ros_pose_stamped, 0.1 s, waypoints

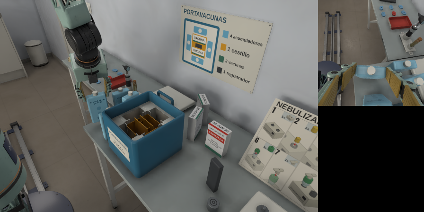R 527 -65 192, 13 42 -90, 96 -29 0, 91. Camera 251 -875 712, 50 63 -59, 77 -63 -2
pose: {position: {x: 0.5274, y: -0.0646, z: 0.1920}, orientation: {x: -0.782, y: -0.581, z: -0.180, w: 0.134}}
gripper: {position: 0.0907}

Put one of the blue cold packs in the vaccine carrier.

pose: {position: {x: 0.5288, y: -0.0675, z: 0.2208}, orientation: {x: -0.779, y: -0.585, z: -0.181, w: 0.135}}
gripper: {position: 0.0808}
